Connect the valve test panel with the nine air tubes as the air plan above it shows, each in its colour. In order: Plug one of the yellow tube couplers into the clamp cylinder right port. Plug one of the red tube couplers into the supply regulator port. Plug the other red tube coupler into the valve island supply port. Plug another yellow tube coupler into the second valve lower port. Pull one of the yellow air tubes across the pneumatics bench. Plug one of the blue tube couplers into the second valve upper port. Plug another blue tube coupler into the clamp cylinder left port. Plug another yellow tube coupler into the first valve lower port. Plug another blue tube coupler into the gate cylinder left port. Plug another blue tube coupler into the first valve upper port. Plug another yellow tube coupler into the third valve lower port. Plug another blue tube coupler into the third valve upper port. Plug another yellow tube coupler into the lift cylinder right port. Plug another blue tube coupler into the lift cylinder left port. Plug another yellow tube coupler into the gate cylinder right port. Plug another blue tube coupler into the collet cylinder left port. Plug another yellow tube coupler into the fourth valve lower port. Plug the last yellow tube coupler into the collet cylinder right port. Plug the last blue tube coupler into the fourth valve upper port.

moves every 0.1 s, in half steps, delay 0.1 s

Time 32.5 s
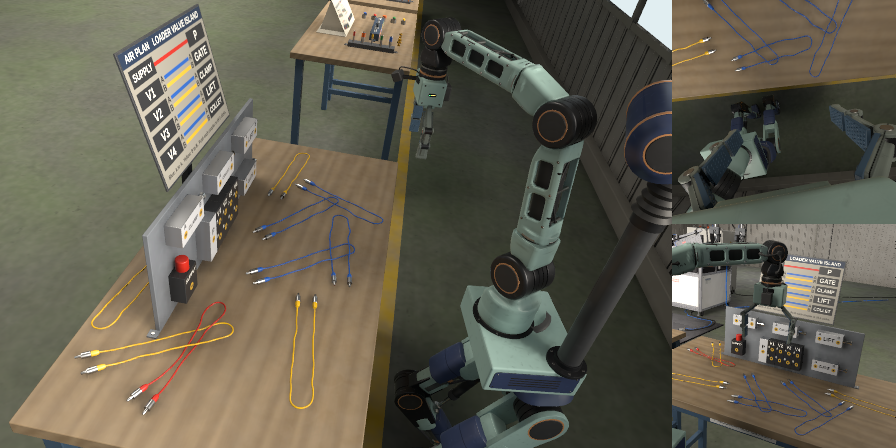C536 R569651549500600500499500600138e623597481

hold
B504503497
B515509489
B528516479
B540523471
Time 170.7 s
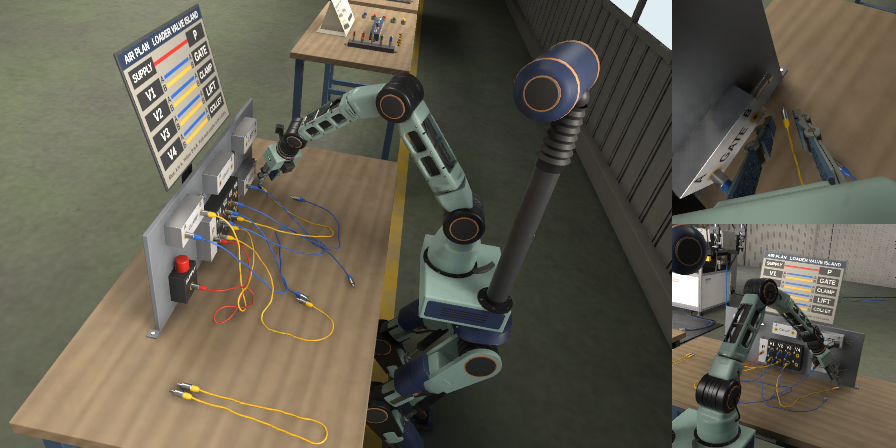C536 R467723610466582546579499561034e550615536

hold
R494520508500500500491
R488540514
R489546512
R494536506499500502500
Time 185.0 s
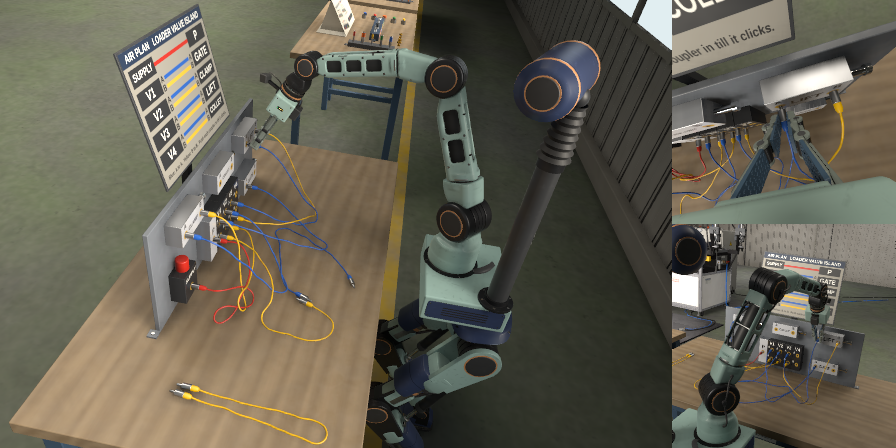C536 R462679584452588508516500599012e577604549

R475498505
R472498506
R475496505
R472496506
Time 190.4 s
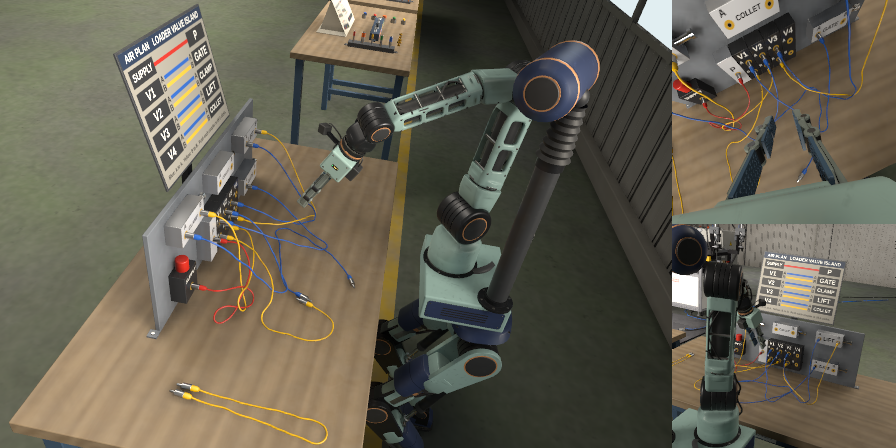C536 R503683521454586520538499593033e617598530

R523568394498510499500e446494469
R521568398497510501500
R520572399497510501500
R518580412500510500500
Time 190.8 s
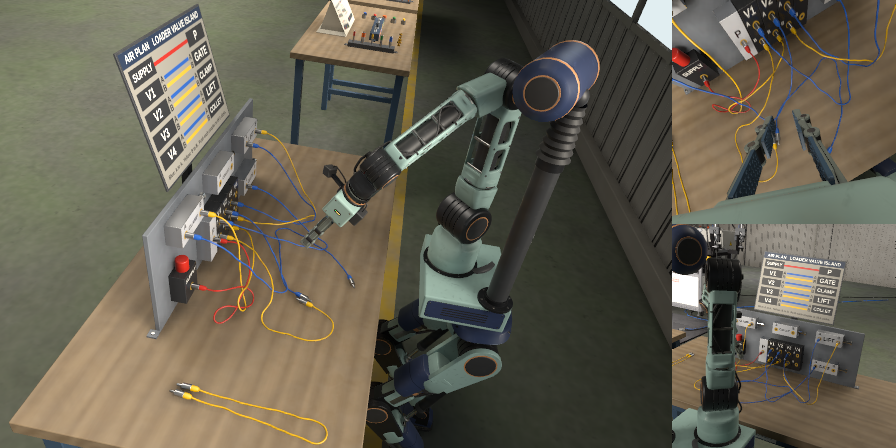C536 R508698498455586523545499589033e605596524

R514588428500510500500
R509586453497508501500
R505578478
R502554496
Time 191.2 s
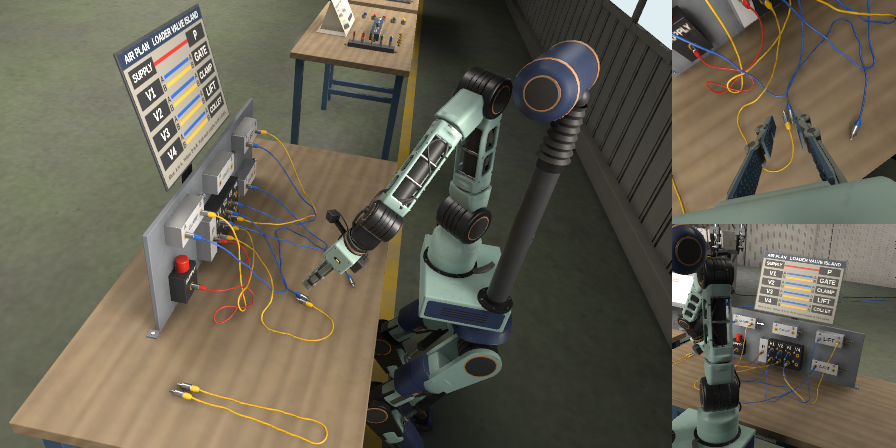C536 R511716482457586527552499586033e589599511

hold
R502502501
hold
R500500500500500500488
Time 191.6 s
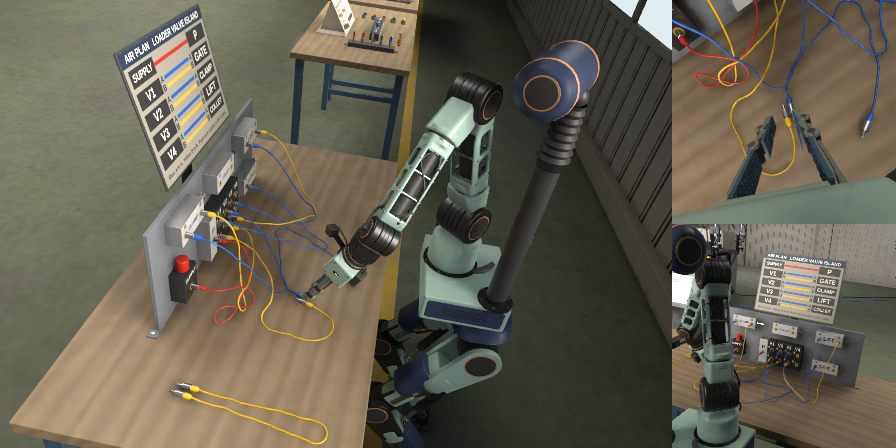C536 R512723482457586527552499586033e585600507

R510506494
R528518486498502499500
R537528481
R537530481499500497500
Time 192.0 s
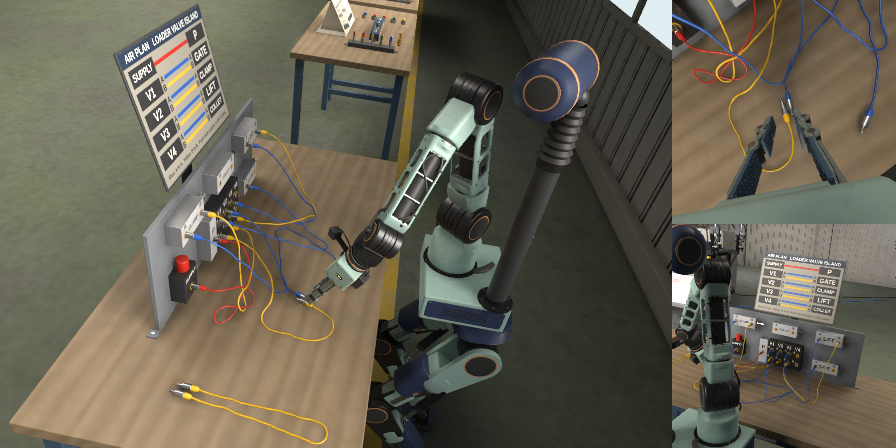C536 R514725481457586527552500585033e585600507

R528530486
R514528494
R505528498
R501522498
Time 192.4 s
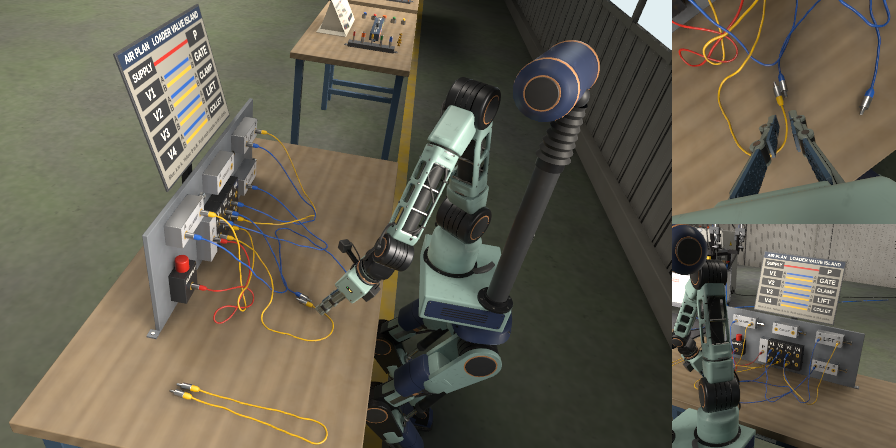C536 R520732478458587526552499585021e582601503

R500514500
hold
hold
R500504500500500500479
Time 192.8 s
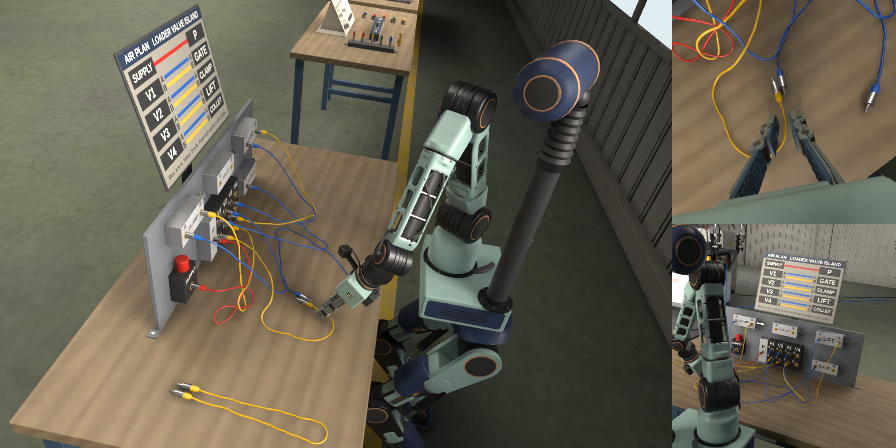C536 R521734478458587526552500585021e581602501

hold
hold
hold
hold
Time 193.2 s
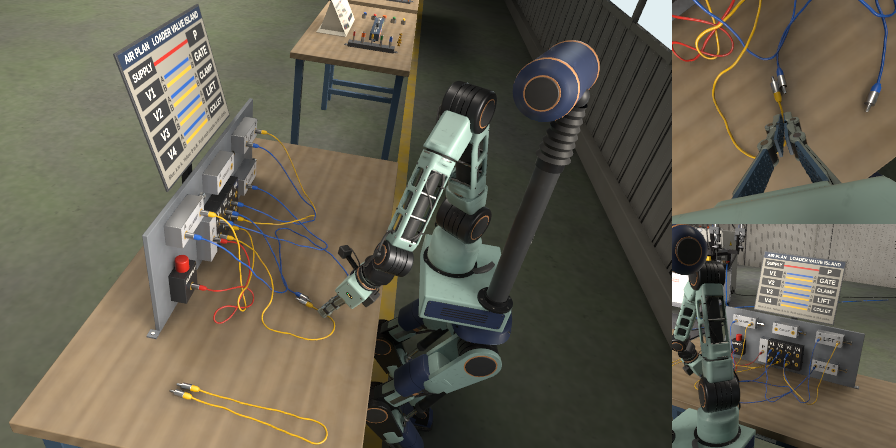C536 R521735477458587526552500585003e581603501

hold
hold
hold
R510498494
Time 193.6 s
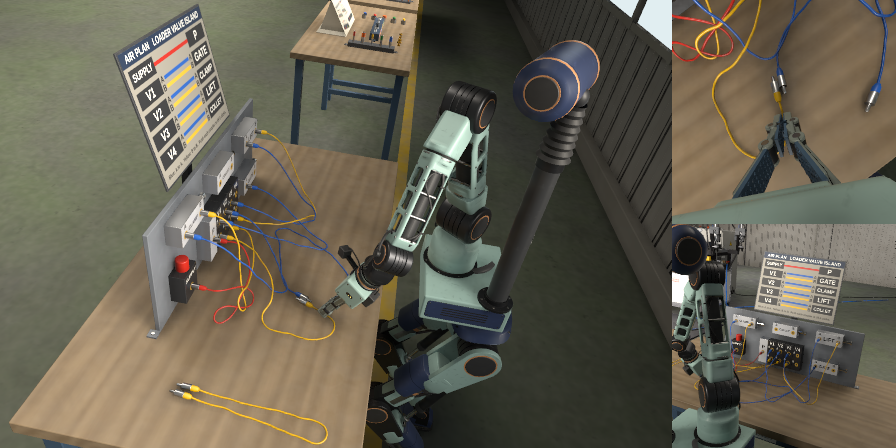C536 R521735477458587526552500585002e581603501

R519496485
R523496478
R524498476
R525502479
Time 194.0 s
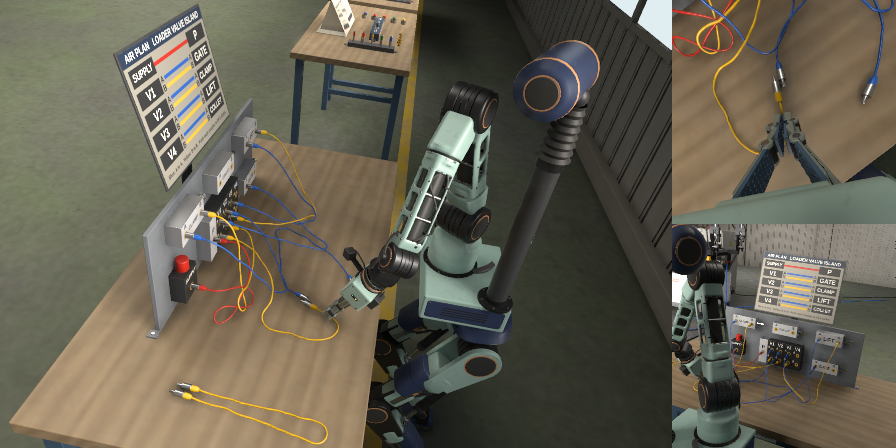C536 R524734475458587526552500585002e582602500

R524502481500500500531
R513502489
hold
hold
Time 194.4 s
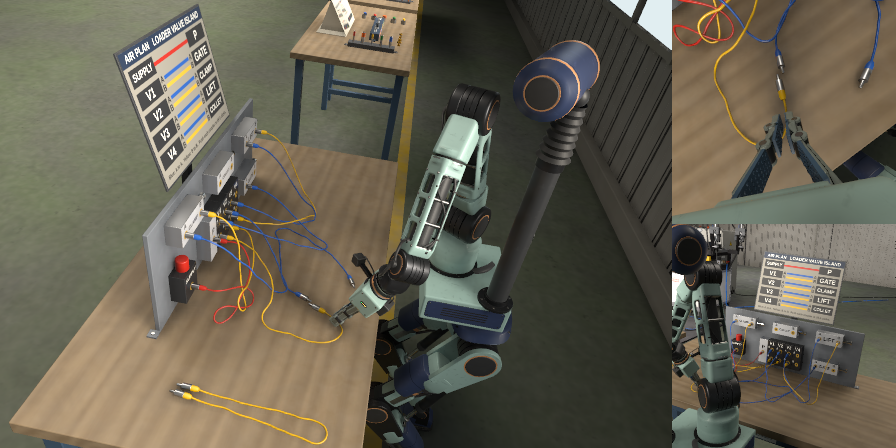C536 R528735471458587526552500585012e582603498

hold
hold
R499500502
R496484503
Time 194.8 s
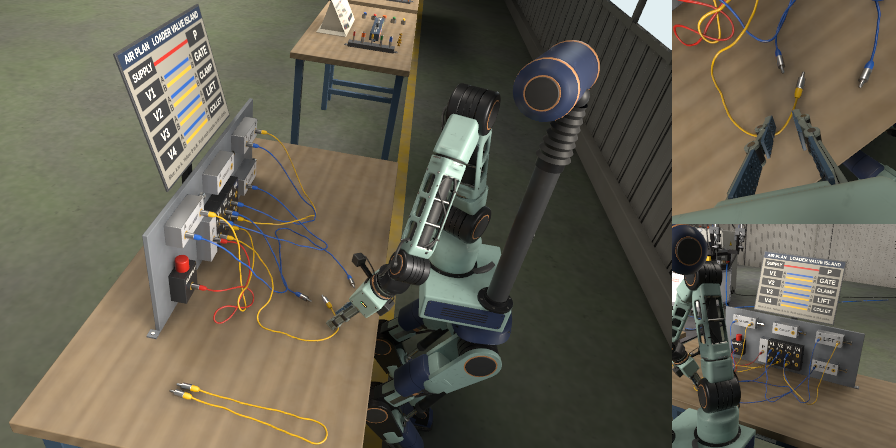C536 R528734471458587526552500585033e583603499

R494464503
R486454509
R479456514
R476468515
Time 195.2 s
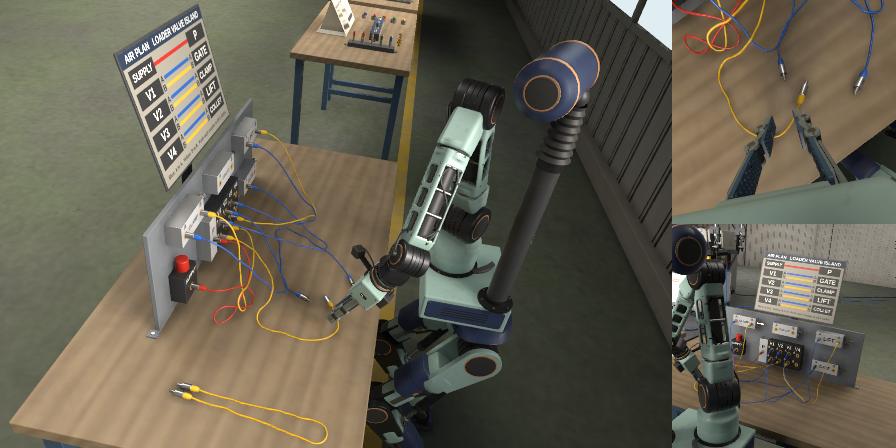C536 R527728472458587526552500585033e586601503

R476480515
R485492510
hold
hold
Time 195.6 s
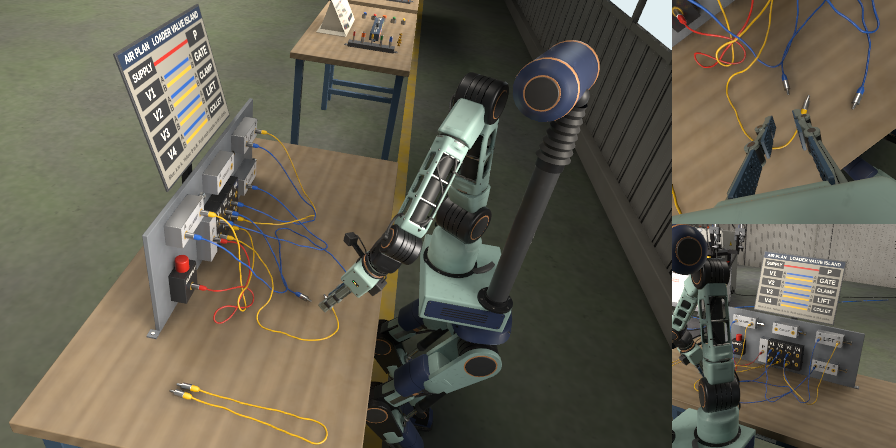C536 R522723475458587526552500585033e588599507

R502502505500514500500
R503502511501528498500
R505500512501538498500
R506500514500542500500
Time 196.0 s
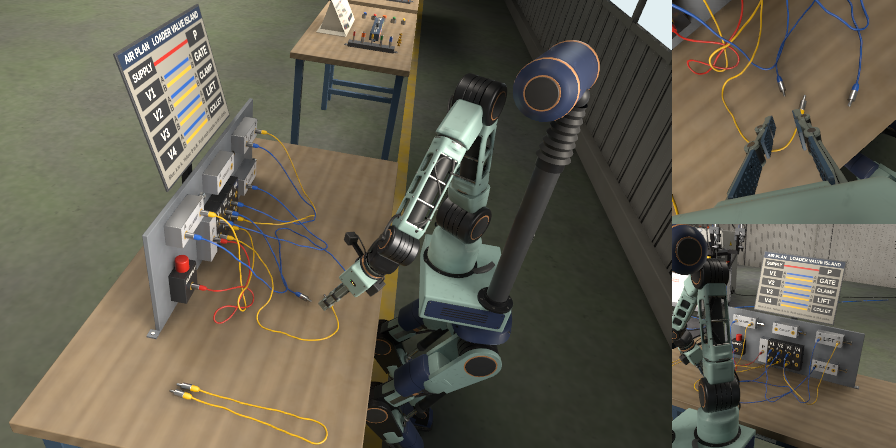C536 R523723476461587530561499579033e586600505

R505502516500542500500
R505502516500538500500
R506502519500530500500
R507500522500522500500
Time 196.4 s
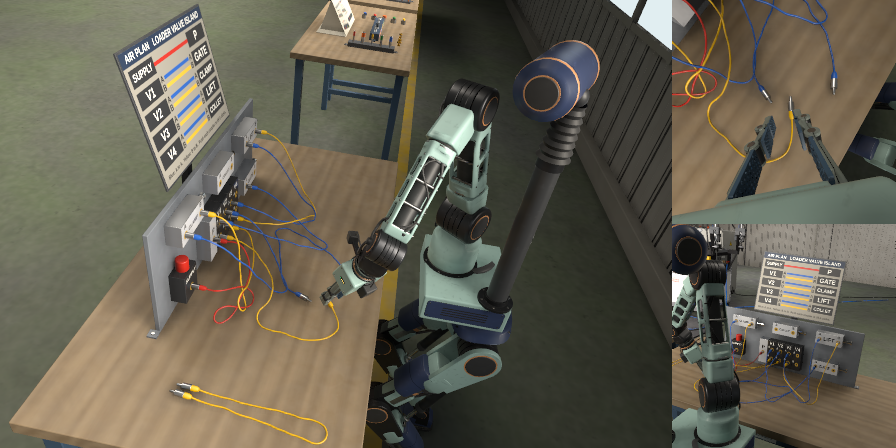C536 R524723479472587541582499557033e582602502

R505500516
hold
hold
hold
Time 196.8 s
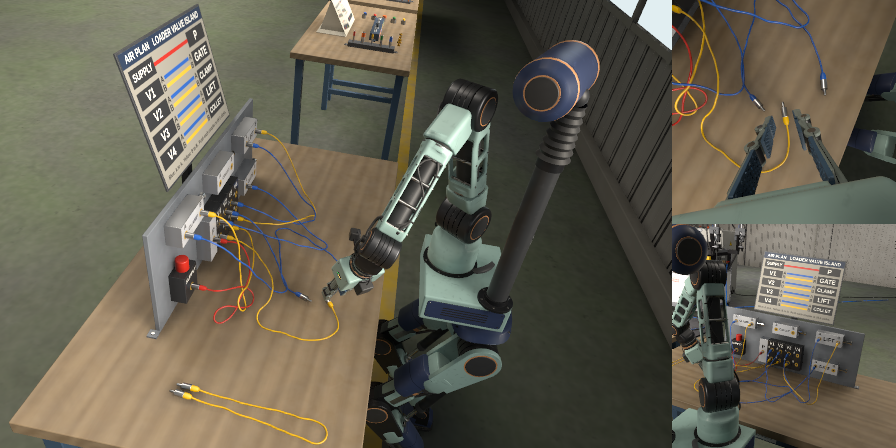C536 R525723482477587543587499549033e581602502

hold
R495520509502504501492
R491540518502506501500
R490546515
R496538507500502500500
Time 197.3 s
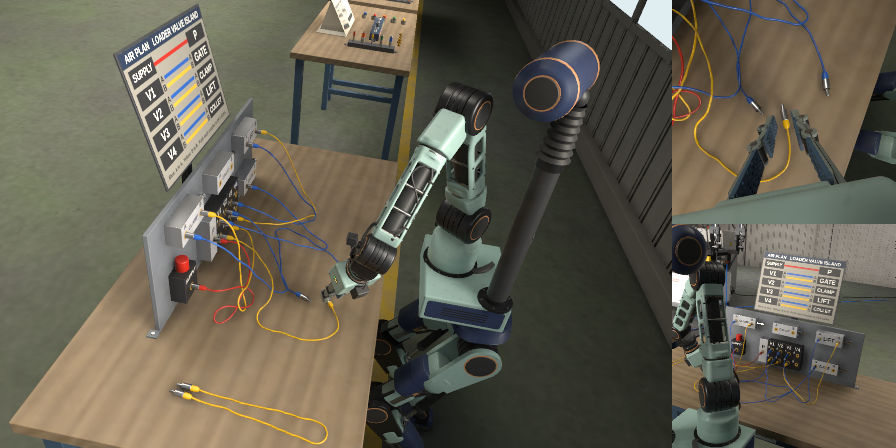C536 R523729485478587545588499547025e579603500

R499528502
R500522500
R500512500
hold
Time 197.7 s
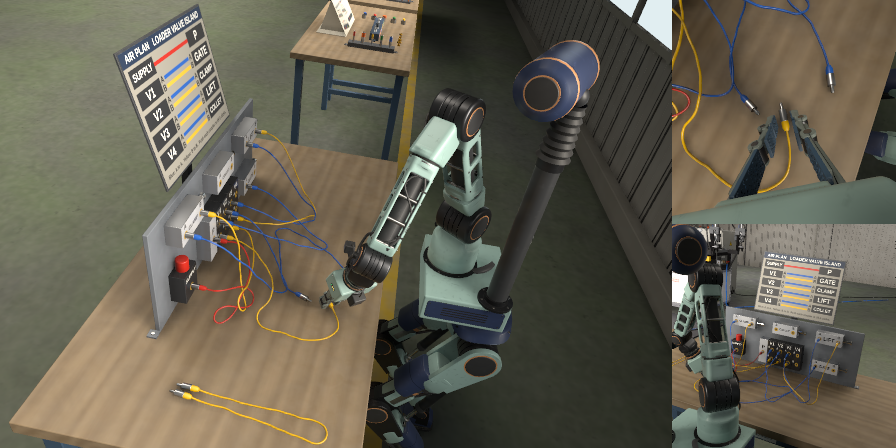C536 R523734485478586545589499546025e575606497

R500504500500500500475
hold
hold
hold
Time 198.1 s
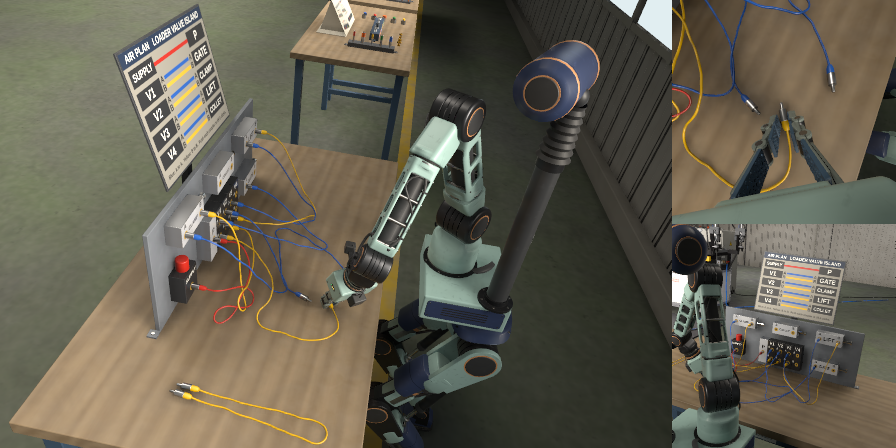C536 R523735485477586545589500546013e575606496

hold
hold
hold
hold
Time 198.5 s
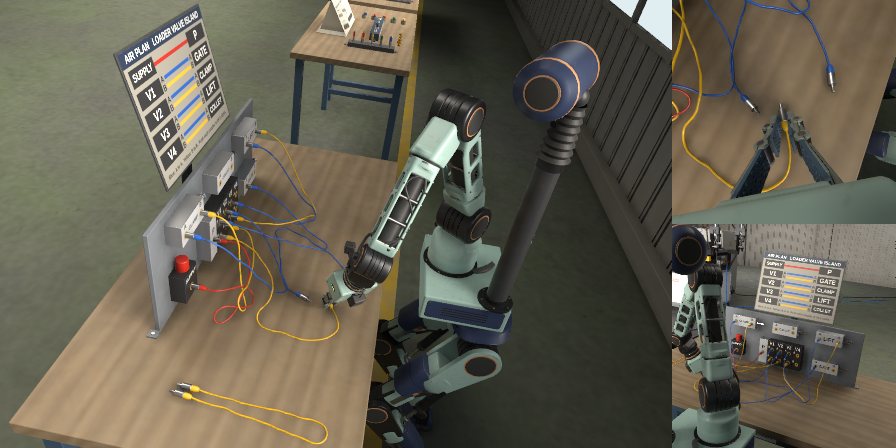C536 R523735485477586545589499546013e575606496

R502472501
R501438507499496497500
R493416530498488499500
R485416558500482500500
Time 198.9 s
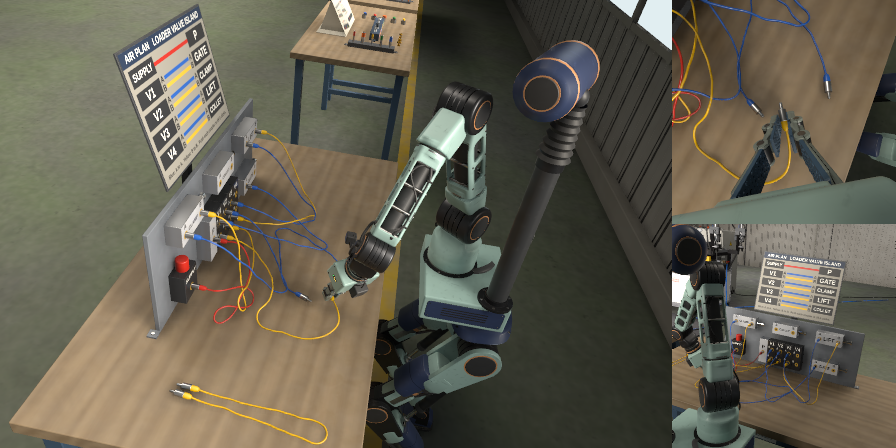C536 R523726486477587544587499549013e579603501

R477430585503480499500
R472444603503478499500
R470458611502476501500
R469464613502476501500
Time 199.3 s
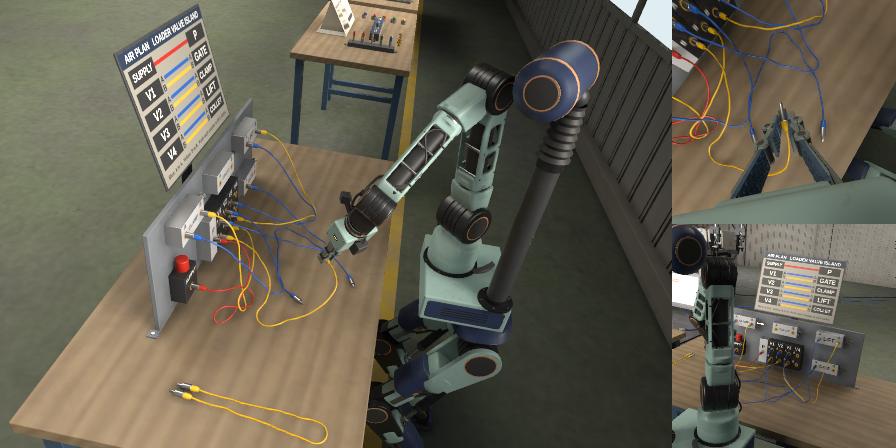C536 R517712506470587539578499562013e594597516

R468466615502476501500
R468466615500478500500
R470466616502478501500
R468466615502476501500
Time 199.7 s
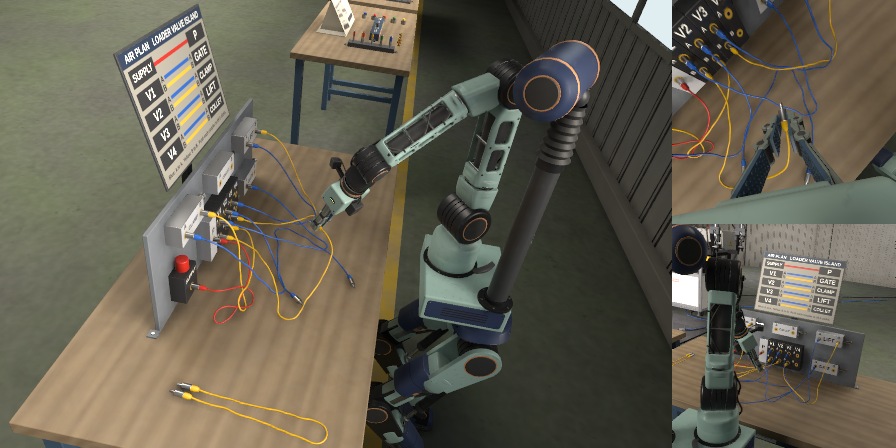C536 R511704531464587532566500575013e607596526

R468466615502476501500
R468468615502476501500
R466474615502476501500
R466484611501478498500
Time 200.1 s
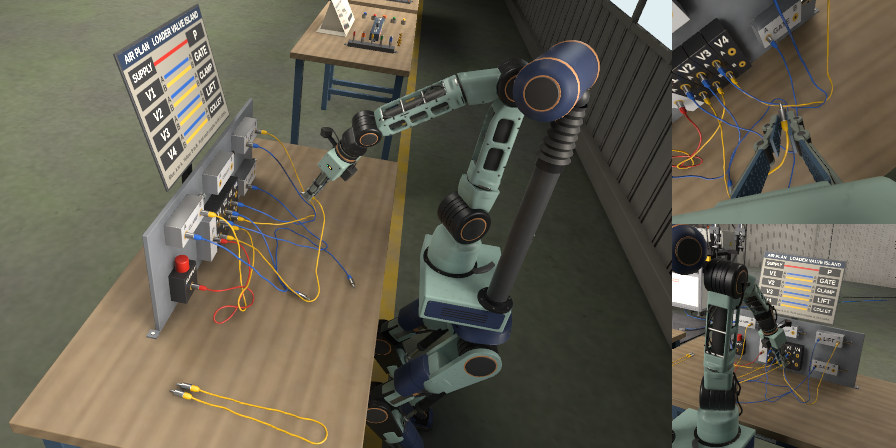C536 R504697556458587525551500586013e612597529

R466496602503478499500
R470506586502480501500
R472510578502482501500
R468516576502484501500
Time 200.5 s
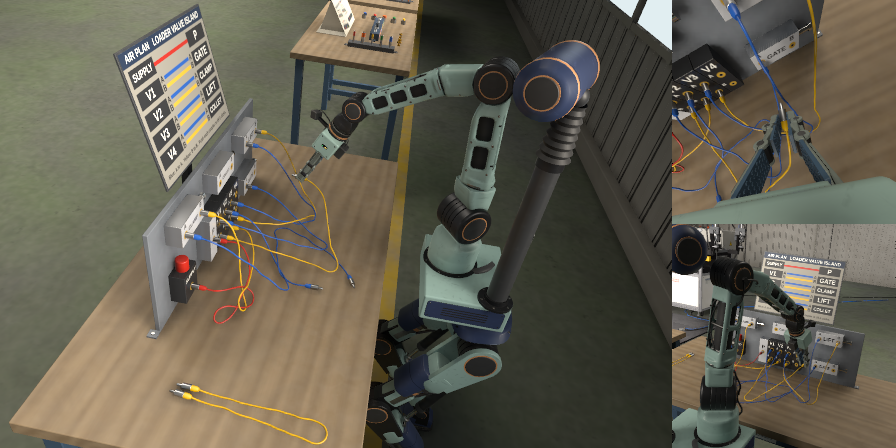C536 R497697577455587518538500593013e601597529

R465526579502484501500
R459534580502480501500
R450542580501478503500
R438550573501478503500
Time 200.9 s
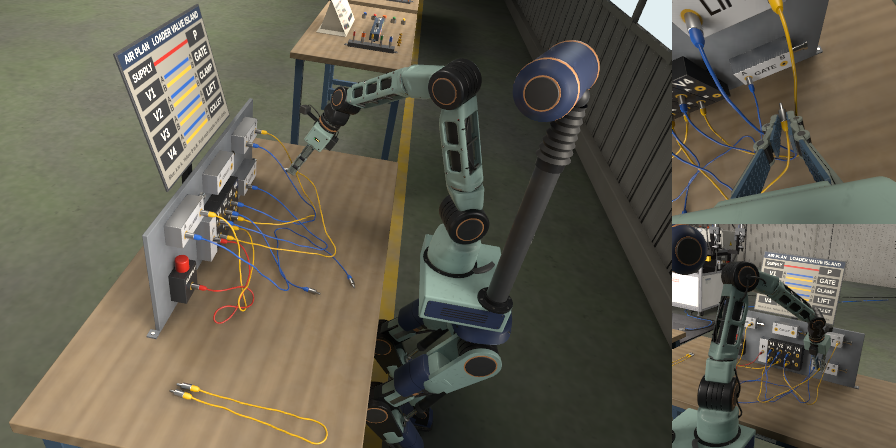C536 R489703595453588513525499597013e578600527

R431550552501484503500
R435542529502490501500
R446532512
R461522502
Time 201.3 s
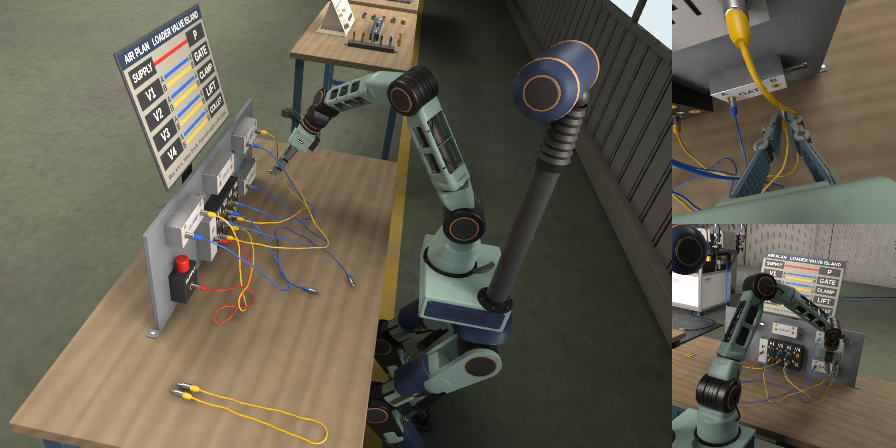C536 R475713605452587508515499599013e557611536

R480512499
hold
hold
hold
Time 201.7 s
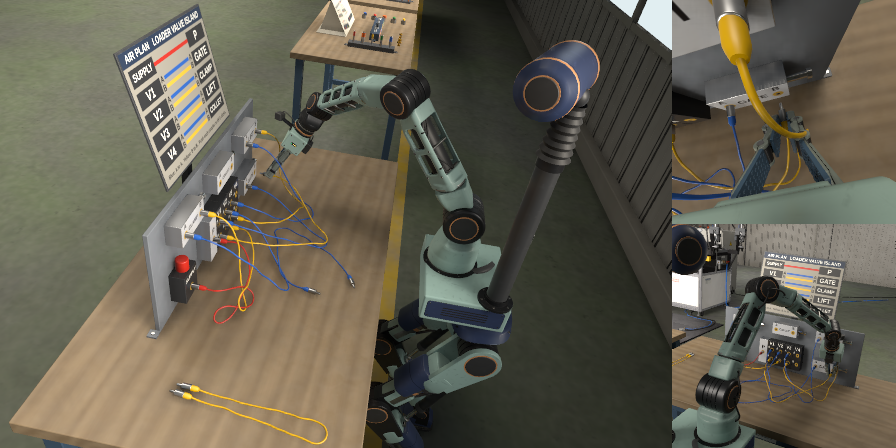C536 R472715606452587509515499599013e553614538

hold
R490500502499498502500
R481500506499496502500
R481500506
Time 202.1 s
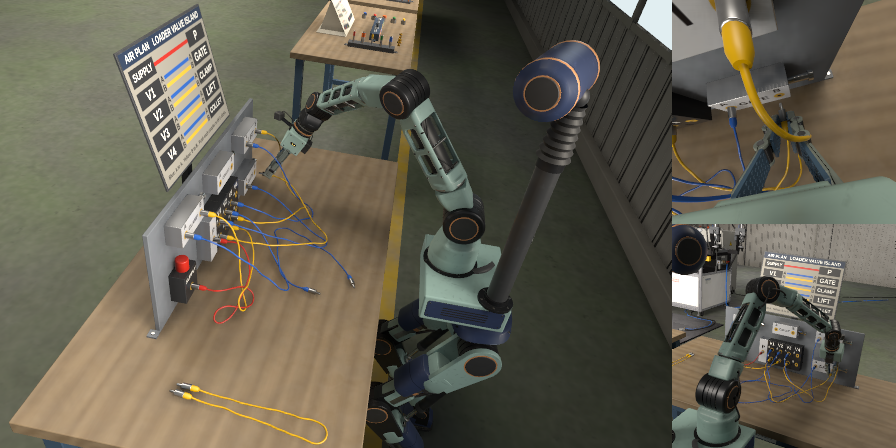C536 R470715606451587508514499599013e553614538

R486498504
R490498502
R490500502
R490500502
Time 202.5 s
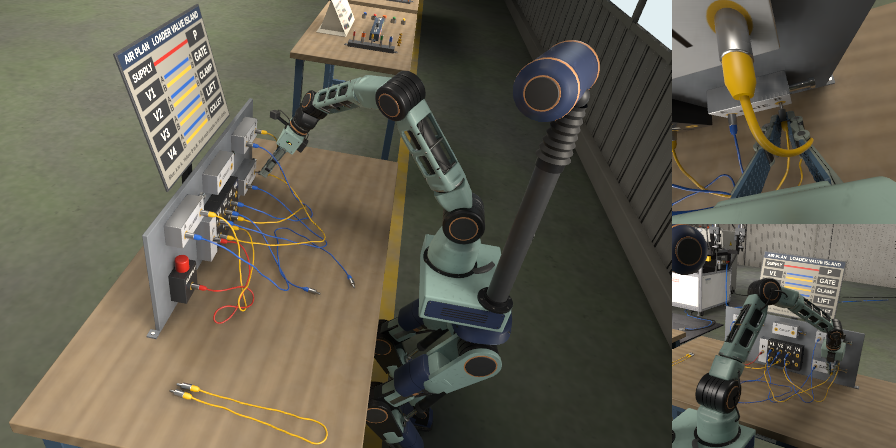C536 R467715606451587507513499599013e551616539

R493500501
R493500501
hold
hold
hold
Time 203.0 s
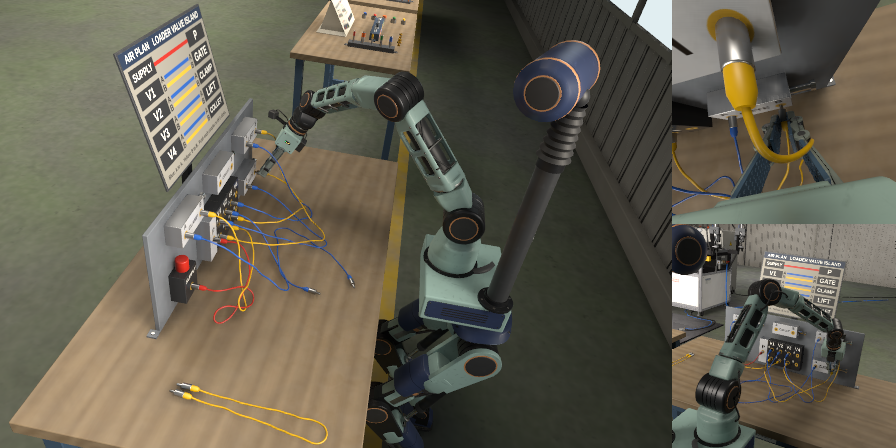C536 R466715607451587507513499599013e550616539

R487498502
R478498502
R476498503
R474496502
R471496503
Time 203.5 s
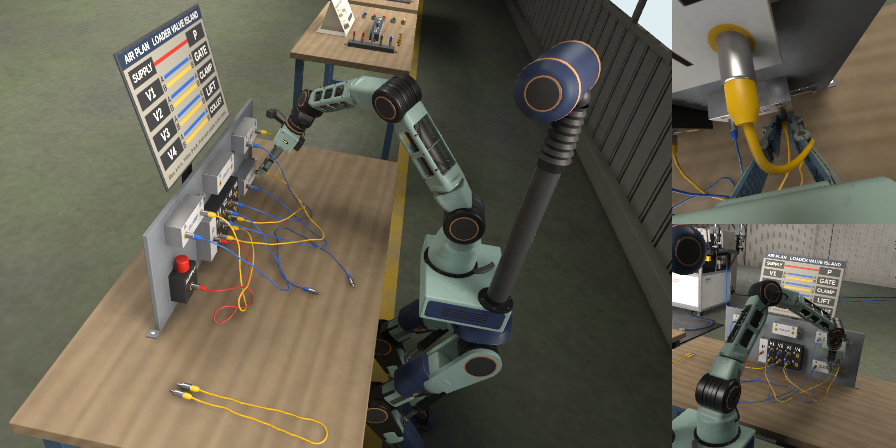C536 R465715607452588507513500599013e549618540

R473496504
hold
hold
hold
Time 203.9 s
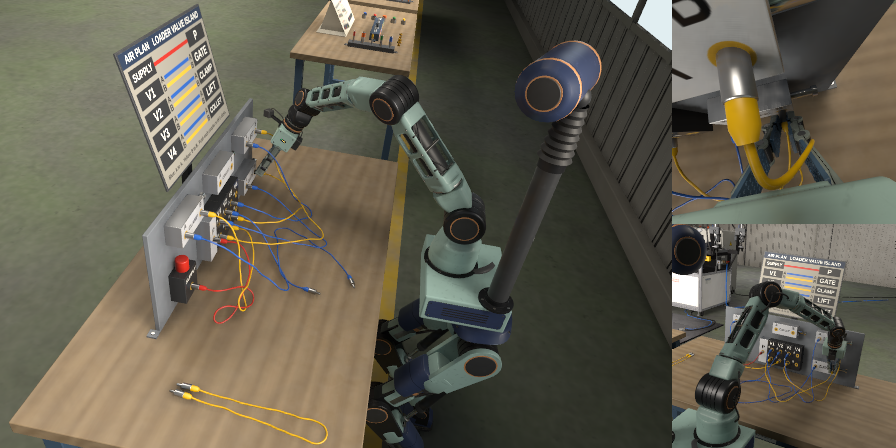C536 R464715607453588506513500599013e547619540

R484498500
R491500500
R498500499
R501500498
R504500497
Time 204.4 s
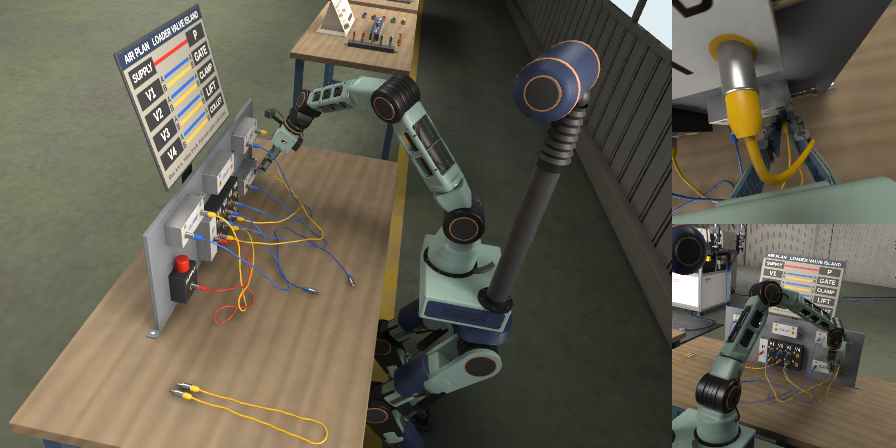C536 R464715607451587507513499599013e548617540

hold
hold
R503500499498498499514
hold
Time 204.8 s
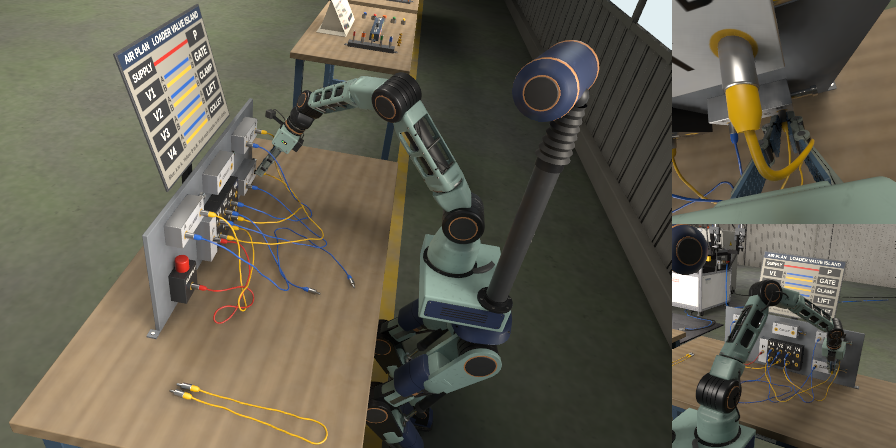C536 R464715607451587508514499599013e549617540

hold
R501500498
hold
hold
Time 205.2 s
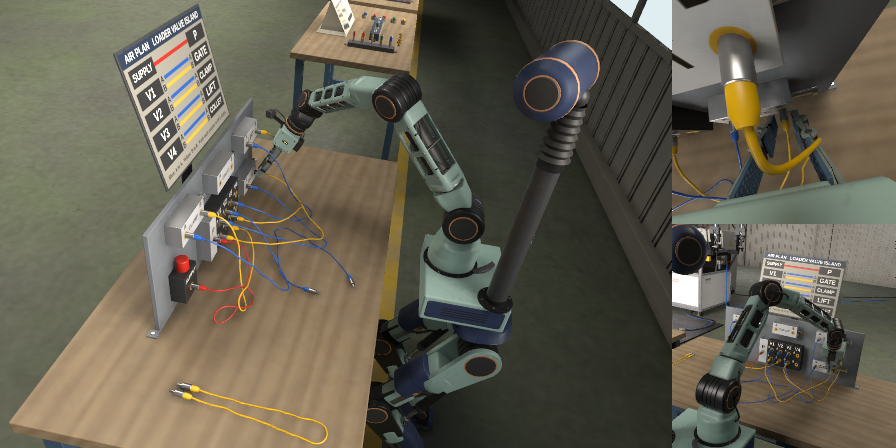C536 R464715607451587507513500599027e549617540

R513486498
R532462495
R552444487500494500500
R562440477500484500500
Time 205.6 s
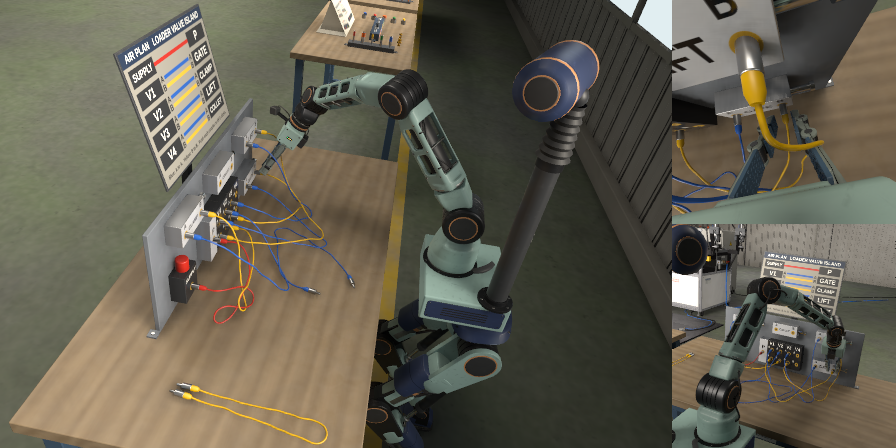C536 R469709606451587506512500599027e552614539

R562448465500470500507
R559458454501456498500e552472496
R554468445501446498500e541482499
R554474433498440499500e538486502
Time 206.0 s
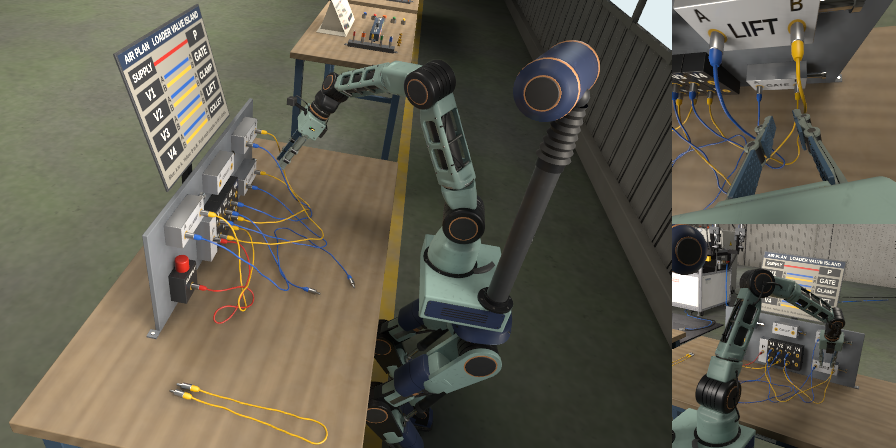C536 R482699597451587495486498599034e566606537

R552478428498438499500
R549484422498436499500
R542490418498436499500
R538496416499436497500
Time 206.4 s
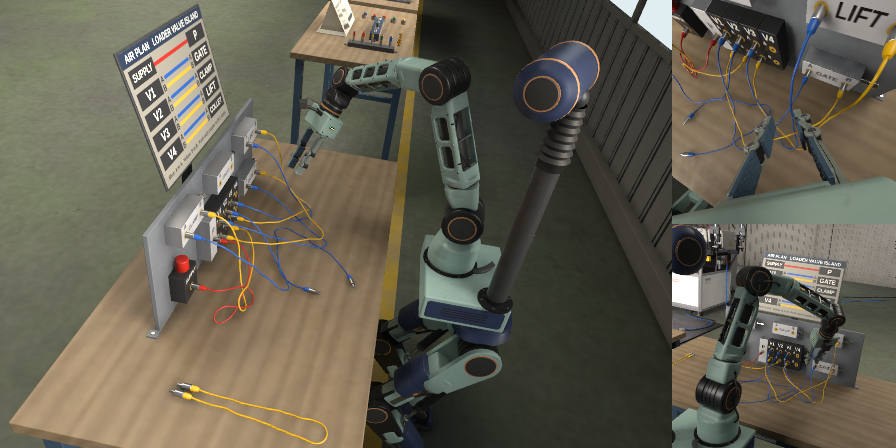C536 R493695581458587473444498583034e574603537

R533500413499436497500
R527504408498434499500
R519510408498436499500
R514514410498436499500
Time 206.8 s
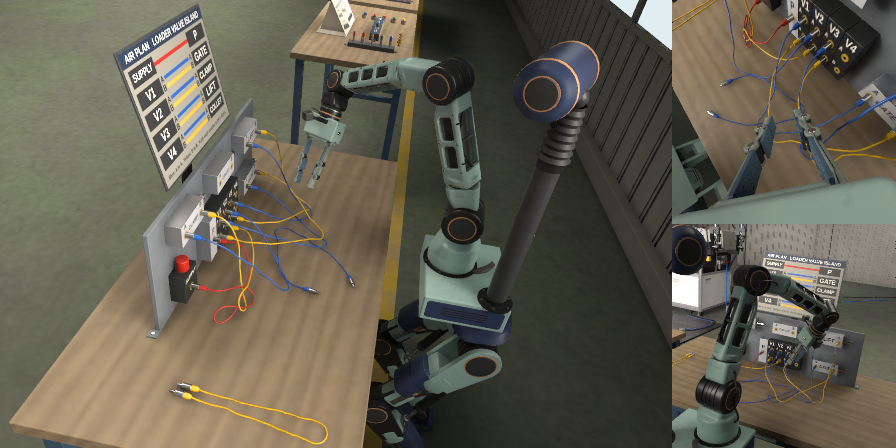C536 R499695563475587457412499548034e576602535

R510518410498436499500
R505518410498438499500
R503518413500440500500
R505520414500438500500
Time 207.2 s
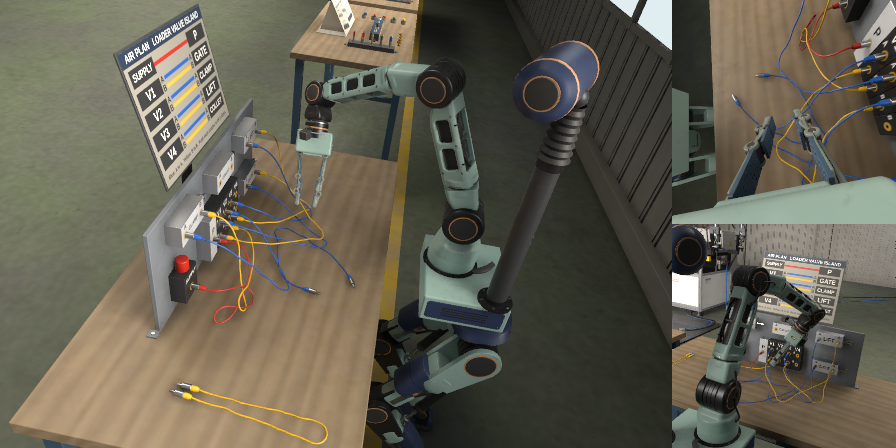C536 R501698543498587450400499503034e572603533

R504520412498438499500
R504520412498438499500e462514473
R503520413500438500500
R506522412500438500500
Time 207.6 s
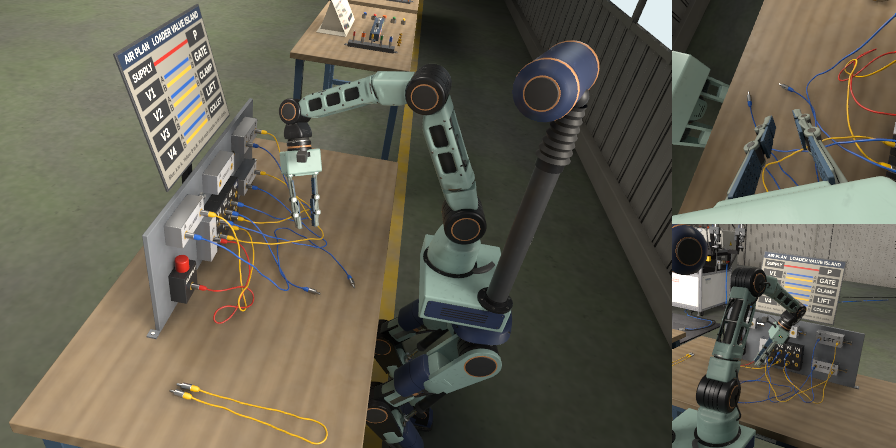C536 R502703524521587455410499456034e564606529

R504524416500440500500
R504530420500440500500
R504540429500442500500
R502550445498448499500
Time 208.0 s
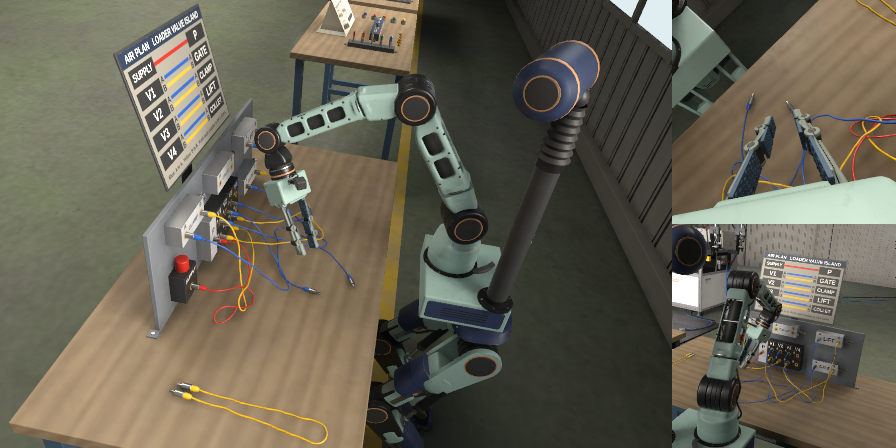C536 R504709505540587470440500420034e557610522

R501558464497460501500
R500564484499474502500
R500550496499486502500
R500526500500494500500
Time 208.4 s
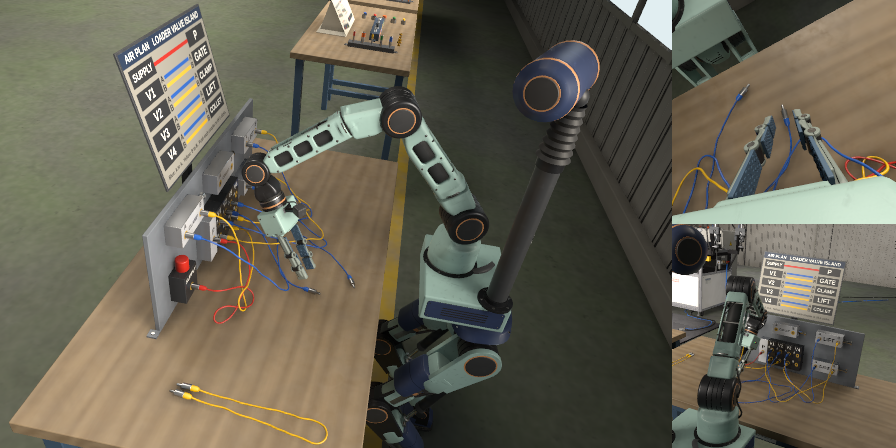C536 R504722499547586481463499407034e548616517

hold
hold
R508520498499502502491e502498492
R517540493
